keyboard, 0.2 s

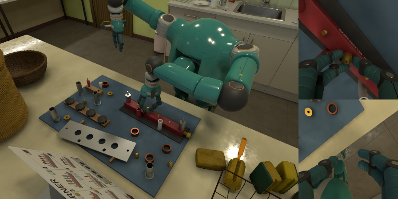R -151 471 940, 0 100 0, -38 0 92, 34, tips 0 -27 146, 12 25 147, -12 25 147. L 12 618 614, -7 100 -1, 98 8 18, 8, tips 0 15 145, 12 -17 147, -12 -5 144. Base. Camera 683, 2 67 74, 100 -2 0

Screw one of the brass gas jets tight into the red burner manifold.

L> z18 thumb 0 6 0 index 0 -3 -1 middle 0 -14 2
